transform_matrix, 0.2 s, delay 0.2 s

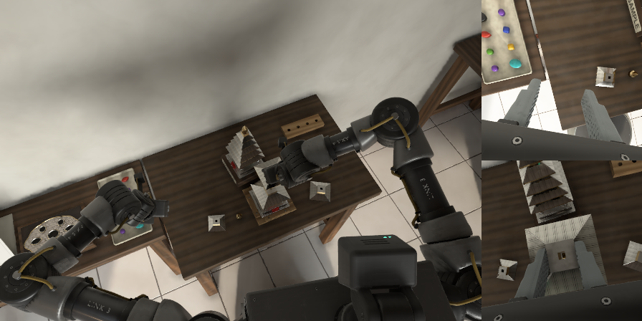R 545 12 1051, 50 12 -86, 23 -97 0, 33. L 476 399 1052, 35 -7 -94, -21 -98 0, 52. Base. Camera 39 190 2095, 47 -6 -88, -17 -99 -2
right matrix: 0.835 0.234 0.498 0.545 0.201 -0.972 0.119 0.012 0.512 0.000 -0.859 1.051; gripper: 0.033
left matrix: 0.914 -0.211 0.346 0.476 -0.198 -0.978 -0.073 0.399 0.354 -0.002 -0.935 1.052; gripper: 0.052
base: 0.000 0.000 0.000

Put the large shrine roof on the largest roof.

right matrix: 0.835 0.234 0.499 0.545 0.201 -0.972 0.120 0.012 0.513 0.000 -0.858 1.029; gripper: 0.000
left matrix: 0.914 -0.211 0.346 0.476 -0.198 -0.977 -0.073 0.399 0.353 -0.002 -0.935 1.052
